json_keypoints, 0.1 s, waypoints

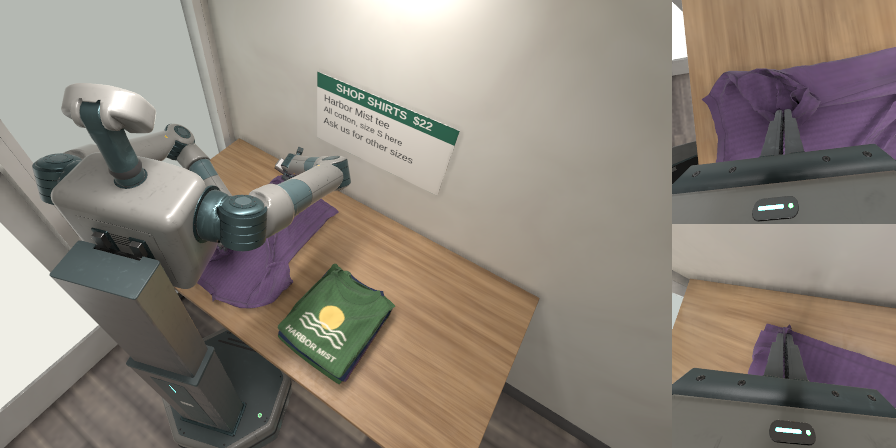R 767 -76 41, 48 28 -83, -15 -91 -39, 4. L 328 25 63, 13 35 -93, 94 -34 0, 4. Base. Camera -431 -571 1319, 61 13 -78, 26 -97 4
{"right": {"points": [710.0, -109.7, 141.2, 769.0, -65.2, 45.9, 765.3, -87.0, 36.5]}, "left": {"points": [312.6, -17.2, 174.1, 338.9, 20.6, 62.6, 316.3, 28.8, 62.7]}, "base": [0.0, 0.0, 0.000]}

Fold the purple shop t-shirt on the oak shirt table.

{"right": {"points": [707.2, -116.4, 136.9, 765.9, -74.2, 40.7, 762.9, -92.4, 32.9]}, "left": {"points": [309.7, -22.5, 167.3, 334.2, 15.9, 55.9, 315.4, 22.7, 55.9]}, "base": [-0.9, 0.3, 0.000]}
